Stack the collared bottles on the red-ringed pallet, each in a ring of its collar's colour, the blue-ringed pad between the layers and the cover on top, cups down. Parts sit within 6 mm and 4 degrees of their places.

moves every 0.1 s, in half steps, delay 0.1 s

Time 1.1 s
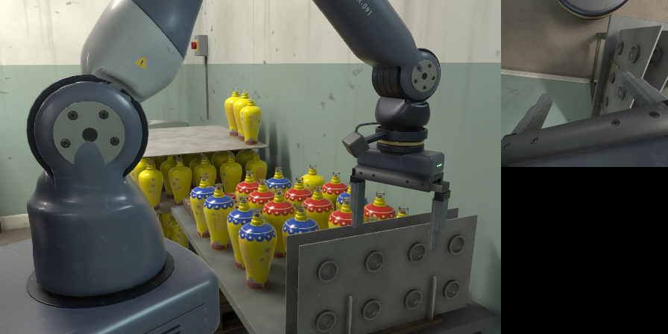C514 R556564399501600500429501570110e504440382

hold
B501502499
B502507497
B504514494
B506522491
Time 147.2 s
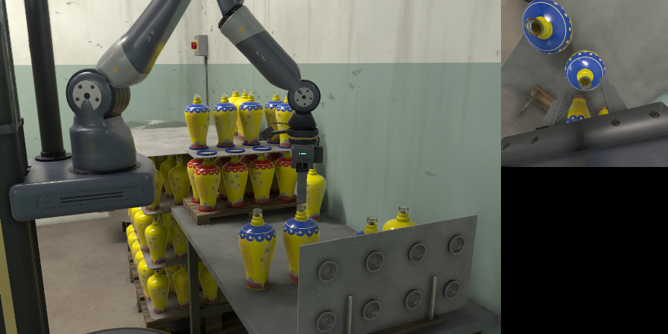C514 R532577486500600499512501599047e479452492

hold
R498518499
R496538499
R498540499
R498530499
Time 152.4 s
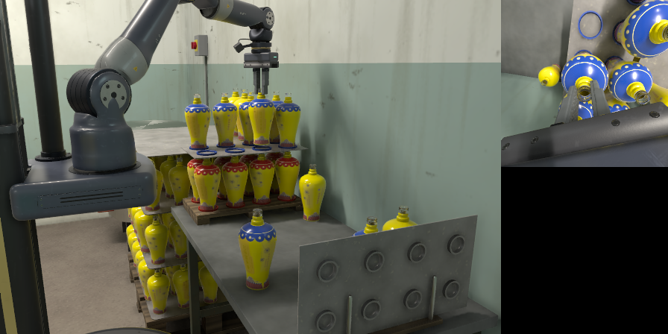C514 R512526609501600500425501566020e457451546

hold
R499506496
R499516496
R501520496
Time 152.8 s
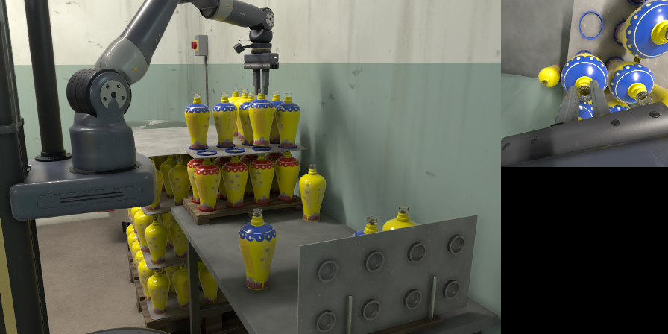C514 R512528609501600500425501566020e457451546

R499516496
hold
R499498498
hold
hold
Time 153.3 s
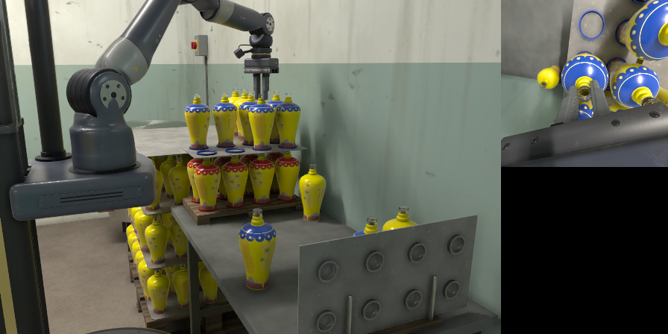C514 R512530608501600500425501566020e457451547

R499500498500500500528
hold
hold
hold
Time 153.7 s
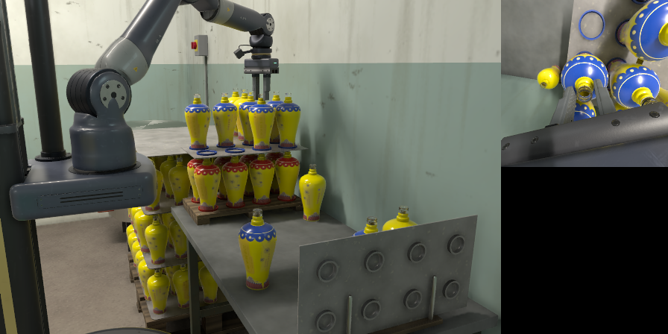C514 R512530608501600500425501566039e457451547

hold
hold
R499490496
R499476496
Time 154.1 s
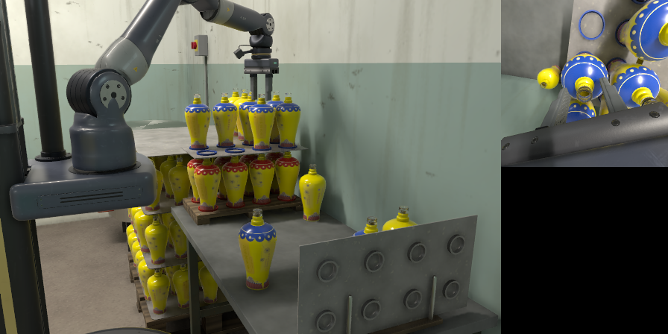C514 R512530608501600500425501566048e457451547

R499460479500502500500
R498448452500506500500
R498458425500510500500
R495490405500514500500
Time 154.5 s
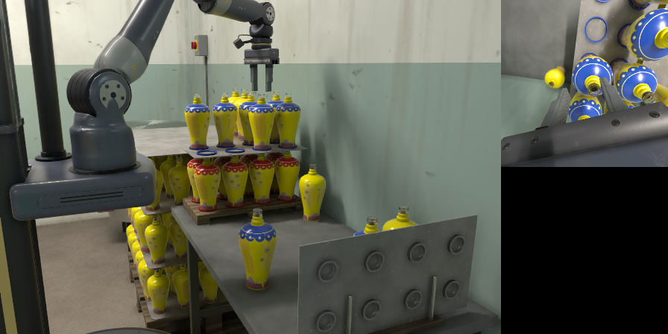C514 R512521599501600500428501569048e454445539

R495522395500516500500
R495538395500516500500
R494544399500516500500
R494546399500516500500
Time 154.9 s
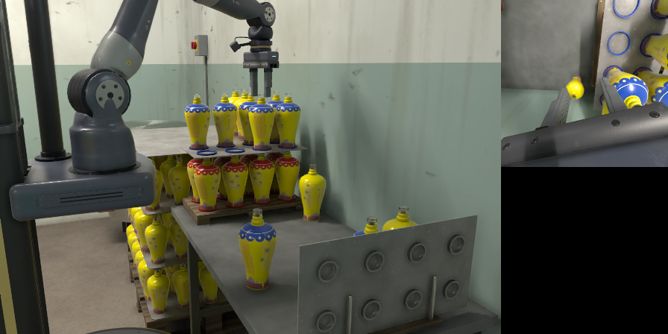C514 R511528577501600500437501577048e450437527

R496546399500518500500
R496546399500520500500
R496548399498522499500
R496548399498522499500
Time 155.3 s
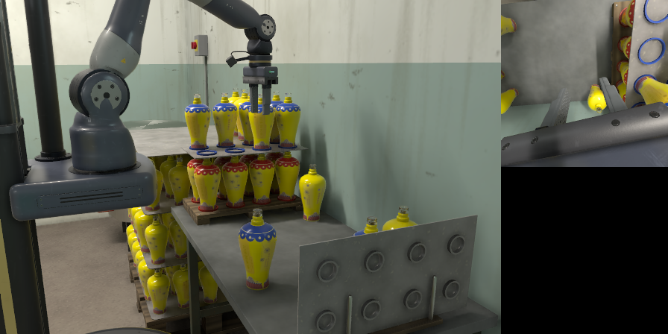C514 R510539555501600500449500586048e448434519

R496548401500522500500
R496546401500524500500
R496546401500526500500
R496546401500526500500
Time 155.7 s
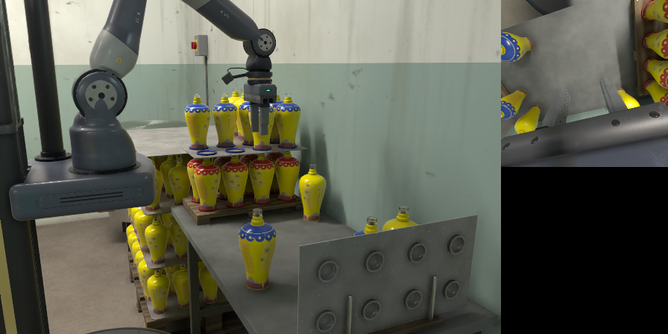C514 R509550534501600500465500594048e450434512

R496548399498526499500
R496546401498528499500
R495546403498528499500
R495546403500530500500
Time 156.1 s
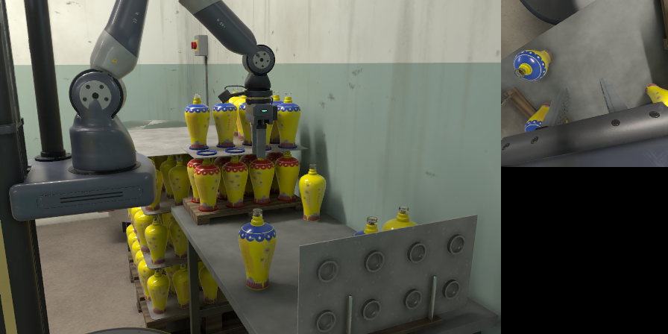C514 R508560512501600500486500599048e455435505

R497546402500530500500
R496548399498530499500
R497546404498530499500
R497544410498528499500
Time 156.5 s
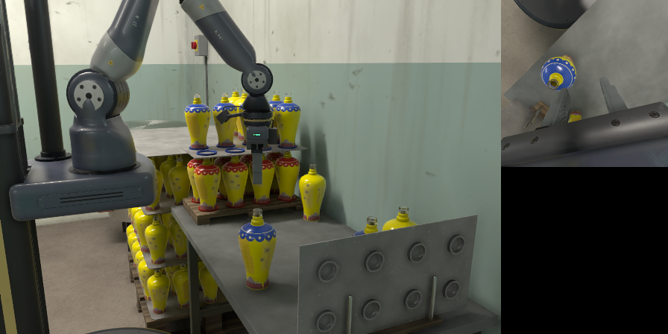C514 R507571490500600500509500600048e463440495

R498536425498524499500
R498524448498516499500
R499512473500508500500
R501504490
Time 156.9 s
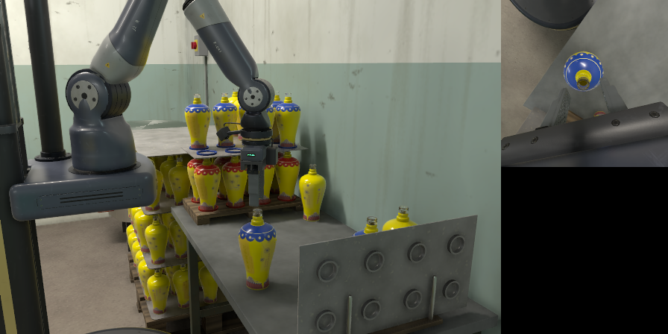C514 R506577478500600500522500598048e467443488

hold
hold
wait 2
R499500502
R499500504
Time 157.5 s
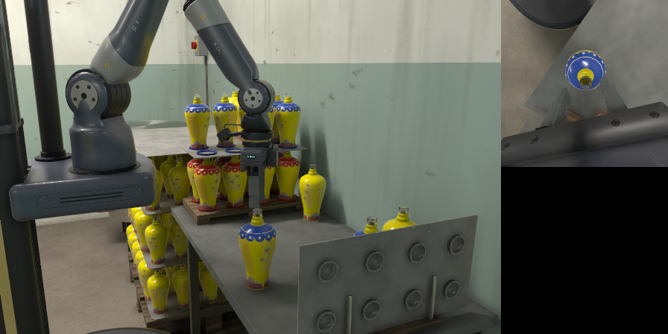C514 R506577478500600500522500598048e468443487

hold
hold
hold
R498520499
R498540499
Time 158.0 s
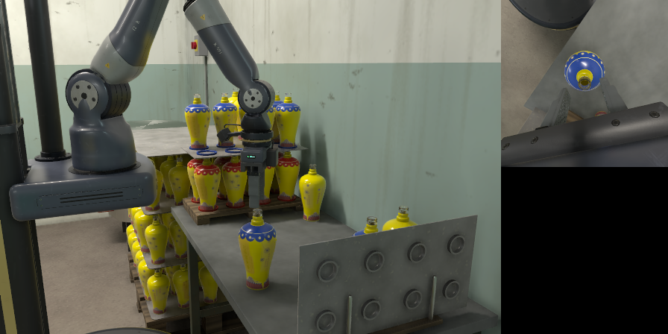C514 R506578479501600500522500598048e469444487

R500542500
R500530500
R500516500
hold
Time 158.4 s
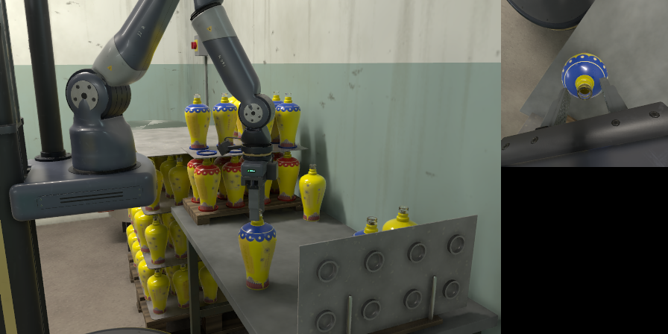C514 R506586479500600500522500598048e474449486

hold
hold
R498500499500502500460
R498500499500502500460
R498500499500500500460
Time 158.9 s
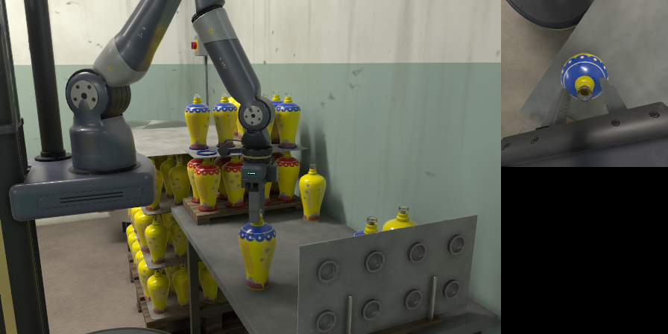C514 R506586479500600500522500597039e475449486

R498498499500500500466
hold
R500498500
R499490502
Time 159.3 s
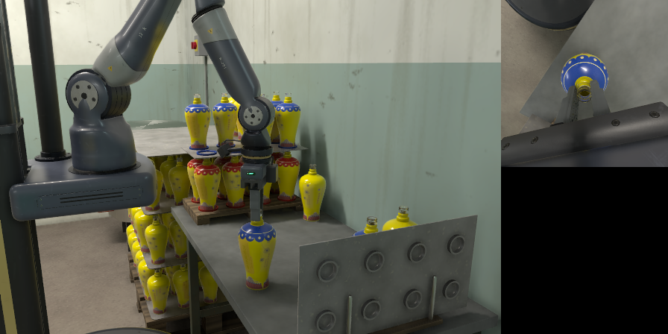C514 R506586478500600500522500597021e475449486

R499478504500498500500
R496456514500494500500
R496430532500490500500
R492418552501484498500
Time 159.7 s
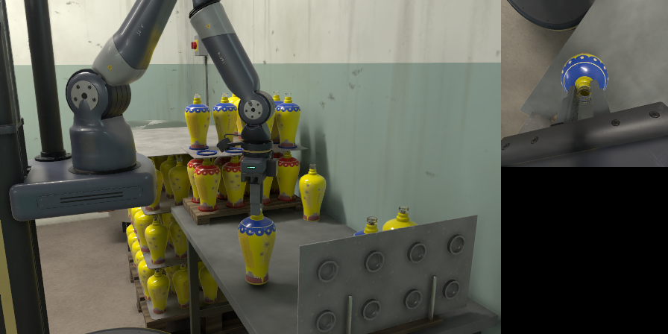C514 R506579481500600500520500598020e467443490

R488420567501480498500
R487428579500476500500
R488436584500472500500
R486438589500470500500
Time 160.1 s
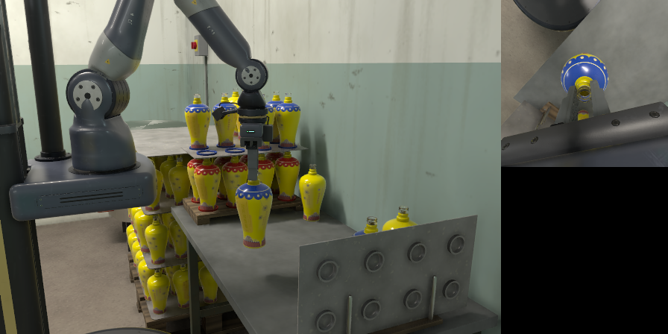C514 R504563496501600500503500600020e453434499

R486442591500470500500
R487446594500468500500
R487450596502468501500
R486450598502468501500
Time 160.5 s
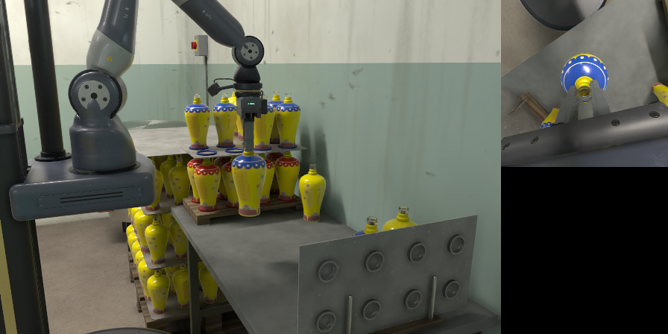C514 R501550517501600499480501598020e442430506

R487454596500468500500
R488452598500468500500
R486454598502470501500
R487454596502472501500
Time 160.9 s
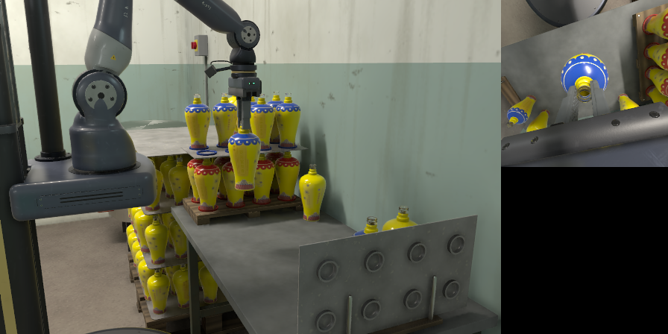C514 R498540538500600499457501590020e437429510

R486452598502472501500
R487452600502472501500
R488454598500474500500
R486456598500476500500
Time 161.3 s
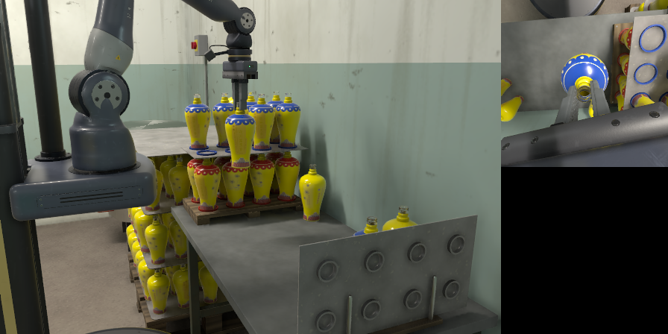C514 R495530560500600499439500580020e437430516

R486458600502478499500
R486464600502478501500
R486470600502478501500
R486484600500480500500
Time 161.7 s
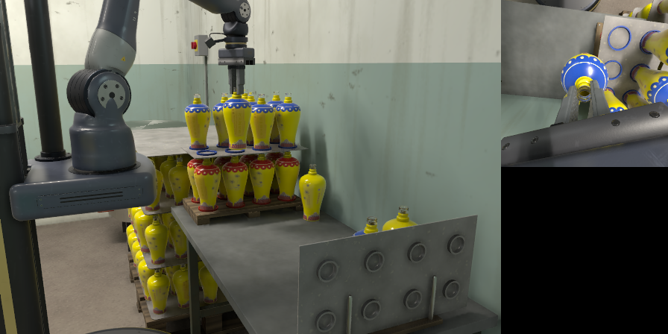C514 R492522582500600499427500568020e439433526

R488502592500484500500
R491518572502488501500
R494528536502494499500
R498522508
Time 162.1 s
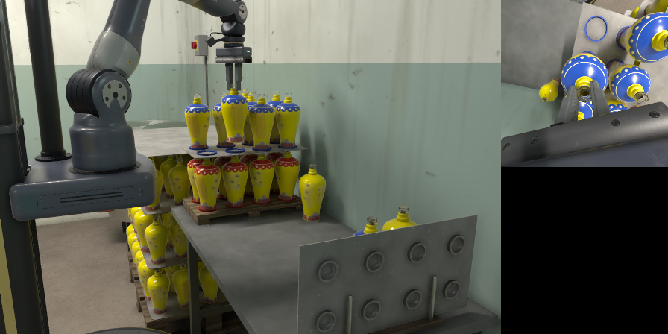C514 R490524600500600500420500559020e442438536

R501508498
hold
R499498498
hold
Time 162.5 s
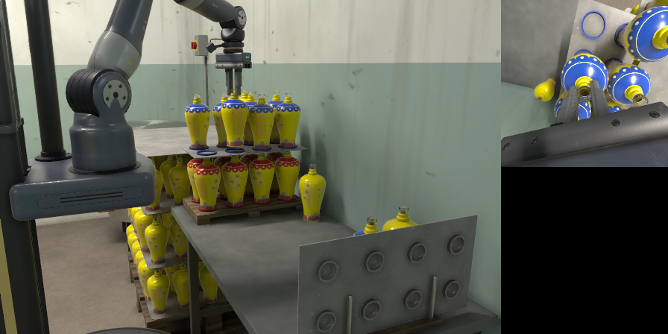C514 R490526601501600500419501559020e442438536

hold
hold
R500496494
hold
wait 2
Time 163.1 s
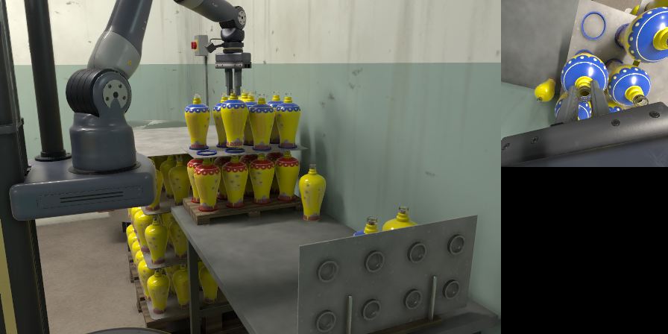C514 R490526600501600500419501559020e442438536

R501506496
R502516494
R499518496
R499516498
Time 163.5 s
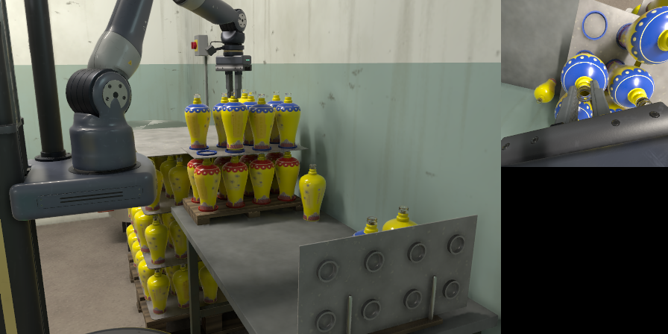C514 R490529600501600500419501559020e443439537

hold
hold
hold
R501500496500500500528
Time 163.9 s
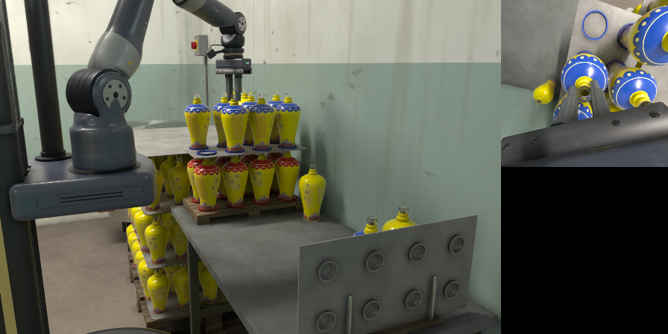C514 R490530600501600500419501559020e443439537

hold
hold
R499498498
hold
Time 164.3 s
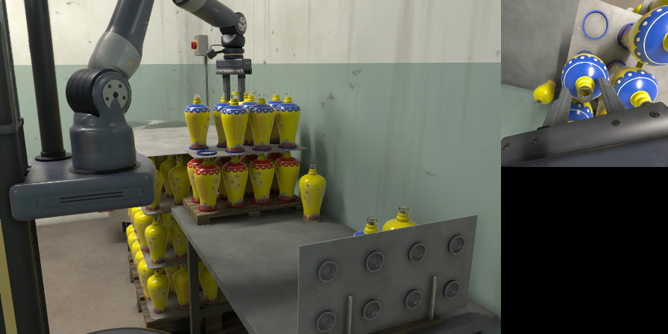C514 R490531600501600500419501559048e443439537

hold
R499490498
R501476496
R509460484500502500500
R521446460500508500500
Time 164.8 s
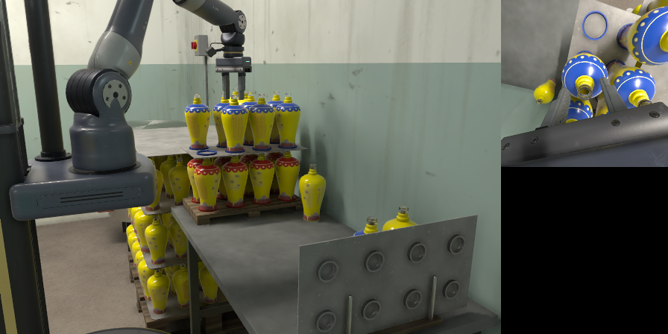C514 R490527599501600500420501559048e442438535

R534454437500516500500
R545484417500522500500
R552514408500524500500
R552530408500524500500
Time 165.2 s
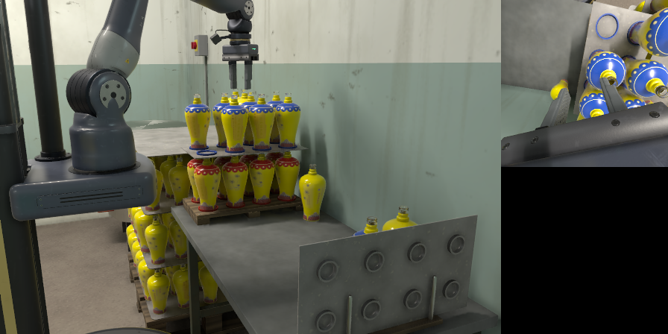C514 R499521585501600500428501569048e443435526

R551538410500524500500
R551540410500524500500
R549538412500526500500
R549540410498526499500
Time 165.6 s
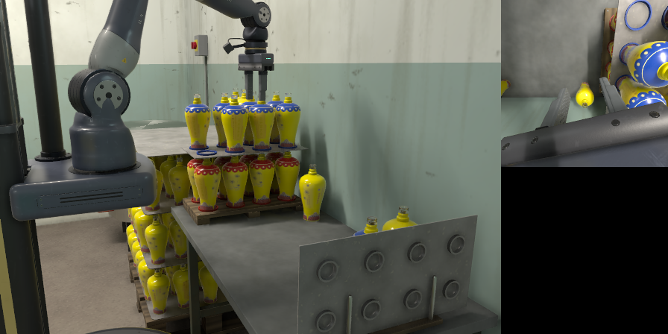C514 R510530565500600500442500581048e448435520

R549540412499526498500
R551540412501526498500
R551540410500526500500
R549540412498524499500
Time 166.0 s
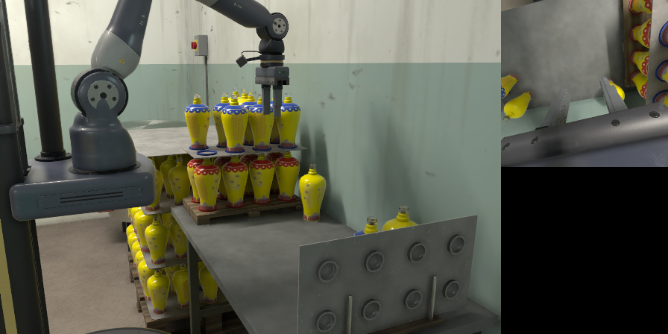C514 R521539545500600500459500591048e455437516

R551542412499524498500
R549540412500524500500
R551540412500524500500
R551540412499524498500
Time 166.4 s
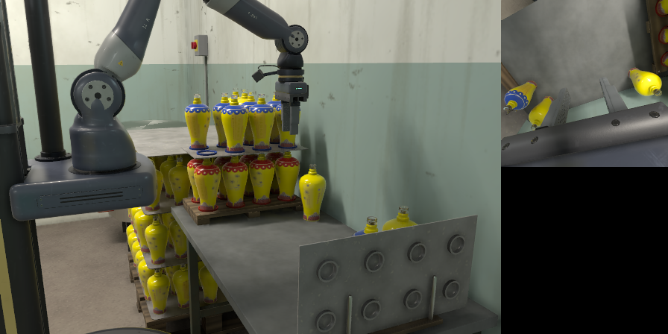C514 R532548526500600500477500597048e465441510

R551540412499522498500
R549540412500522500500
R551542410500522500500
R551540412498520499500
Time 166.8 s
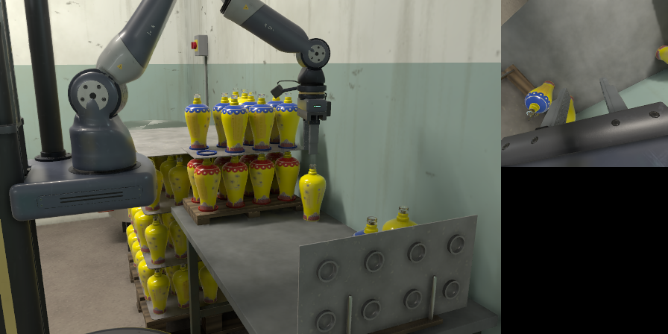C514 R543557506500600500494500600048e476449502

R549540412499518498500
R549540412501518498500
R549540412500518500500
R550540414498516499500
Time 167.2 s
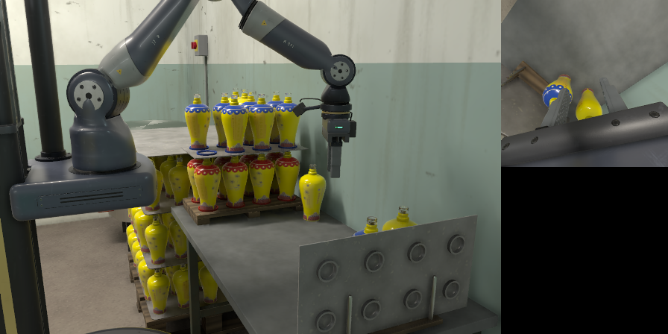C514 R553566487500600500508500600048e486460492

R550540414499516498500
R547536417501514498500
R537530433500512500500
R525520455498508499500
